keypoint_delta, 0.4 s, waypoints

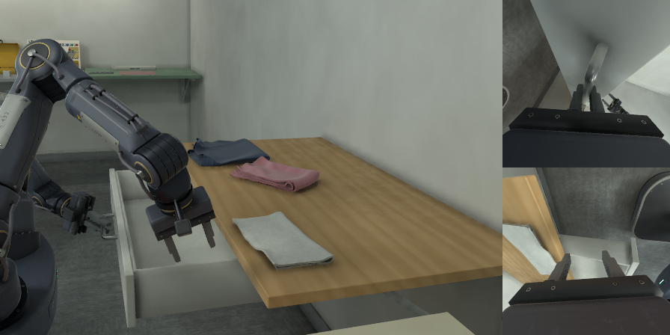R -99 427 906, 19 89 42, -90 32 -28, 60. L -385 565 1313, 86 22 -47, 29 -95 9, 12. Base. Camera 1354, 1 28 96, 100 -3 0

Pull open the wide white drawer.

R500500500 L444500481498504498500495499 B500500500
